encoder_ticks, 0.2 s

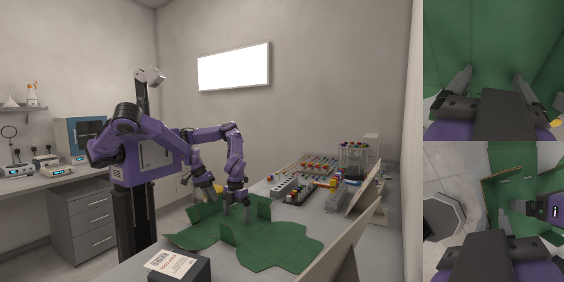R joints 125 6 58 114 -80 -53 37, 416 72 859, 35 21 -91, 94 -9 34, 24. L joints 103 19 63 81 -50 -82 -16, 545 66 815, 0 0 -100, -100 10 0, 92. Torso joints 669. Base. Camera 1050 -680 1262, -63 76 -14, 77 64 -4
3465,2111,2706,3349,1140,1450,2466,24,3215,2260,2759,2972,1479,1114,1871,92,669,0,0,2048

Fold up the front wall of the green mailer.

3427,2204,2693,3381,1001,1552,2443,12,3207,2260,2755,2973,1468,1126,1870,94,668,0,0,2048
